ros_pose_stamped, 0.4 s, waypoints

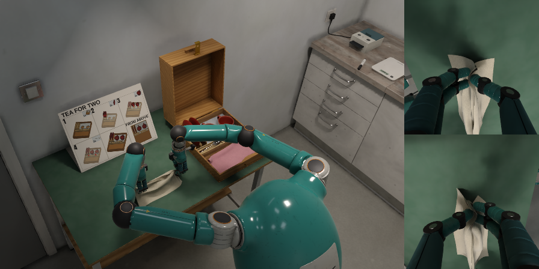R 536 120 75, 1 0 -100, -100 0 -1, 0, tips 0 -5 141, 12 10 145, -12 9 145. L 541 316 74, 0 0 -100, 100 -10 0, 0, tips 0 6 142, 12 -10 144, -12 -9 145. Base. Camera -436 742 1446, 57 -43 -70, -57 -82 5
right_pose: {position: {x: 0.5356, y: 0.1203, z: 0.0748}, orientation: {x: -0.707, y: 0.707, z: -0.003, w: 0.001}}
right_gripper: {position: 0.0000}
right_thumb: {thumb_x: 0.0000, thumb_y: -0.0050, thumb_z: 0.1409}
right_index: {index_x: 0.0115, index_y: 0.0103, index_z: 0.1453}
right_middle: {middle_x: -0.0115, middle_y: 0.0088, middle_z: 0.1449}
left_pose: {position: {x: 0.5414, y: 0.3163, z: 0.0737}, orientation: {x: 0.740, y: 0.672, z: 0.000, w: 0.003}}
left_gripper: {position: 0.0000}
left_thumb: {thumb_x: 0.0000, thumb_y: 0.0057, thumb_z: 0.1416}
left_index: {index_x: 0.0115, index_y: -0.0099, index_z: 0.1445}
left_middle: {middle_x: -0.0115, middle_y: -0.0094, middle_z: 0.1446}
base: {forward: 0.0000, left: 0.0000, turn_left: 0.000}

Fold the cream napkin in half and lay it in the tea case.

right_pose: {position: {x: 0.5340, y: 0.1178, z: 0.1533}, orientation: {x: -0.707, y: 0.707, z: -0.003, w: 0.000}}
right_thumb: {thumb_x: 0.0000, thumb_y: 0.0111, thumb_z: 0.1318}
right_index: {index_x: 0.0115, index_y: -0.0076, index_z: 0.1371}
right_middle: {middle_x: -0.0115, middle_y: -0.0074, middle_z: 0.1369}
left_pose: {position: {x: 0.5388, y: 0.3146, z: 0.1530}, orientation: {x: 0.733, y: 0.681, z: 0.001, w: -0.001}}
left_thumb: {thumb_x: 0.0000, thumb_y: -0.0107, thumb_z: 0.1321}
left_index: {index_x: 0.0115, index_y: 0.0056, index_z: 0.1375}
left_middle: {middle_x: -0.0115, middle_y: 0.0057, middle_z: 0.1380}
